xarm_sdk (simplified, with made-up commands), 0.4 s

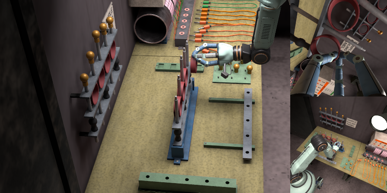R 541 -207 232, 99 -1 -11, 11 0 99, 1, tips 0 -10 147, 6 5 145, -6 5 145. Base. Camera 385 1378 1319, 18 -76 -63, -98 -17 -8
arm.set_servo_cartesian([541.1, -207.1, 232.3, 96.2, -0.1, 89.7])
arm.set_gripper_position(4)
arm.move_thumb(0.0, -9.7, 146.6)
arm.move_index(6.0, 4.6, 145.5)
arm.move_middle(-6.2, 4.6, 144.7)
base.move(0.0, 0.0, 0.0)

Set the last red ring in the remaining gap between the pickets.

arm.set_servo_cartesian([560.4, -207.4, 231.9, 96.2, -0.1, 89.7])
arm.set_gripper_position(0)
arm.move_thumb(0.0, -0.7, 141.6)
arm.move_index(-1.9, -1.4, 139.5)
arm.move_middle(0.8, -0.4, 139.7)
base.move(0.1, 0.0, 0.0)
